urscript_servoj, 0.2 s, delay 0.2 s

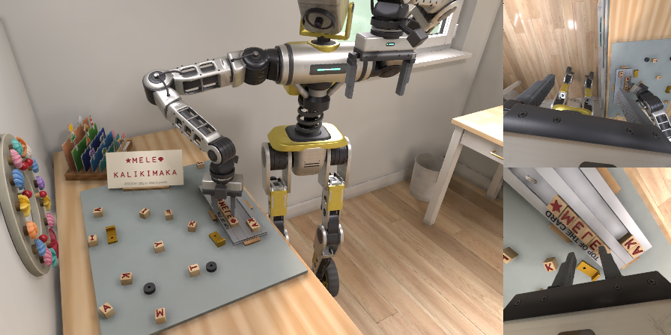R joints 58 81 -84 119 -106 71 -126, 319 -353 73, -2 1 -100, 25 97 0, 41. L joints 136 0 -113 59 -40 98 -127, 442 -14 475, 0 0 -100, 0 -100 0, 110. Torso joints 485. Base. Camera 1157 -405 766, -83 13 -54, 15 99 0
servoj([1.0063, 1.4147, -1.4623, 2.0695, -1.8520, 1.2373, -2.1954]) # right
rq_move(160) # right
servoj([2.3819, 0.0016, -1.9774, 1.0358, -0.6936, 1.7063, -2.2194]) # left
rq_move(0) # left
set_torso([0.485])
set_base([0.000, 0.000, 0.0000])

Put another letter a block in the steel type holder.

servoj([0.9442, 1.6245, -1.4532, 1.9263, -1.6634, 1.1032, -1.9263]) # right
set_base([0.000, 0.000, 0.0004])
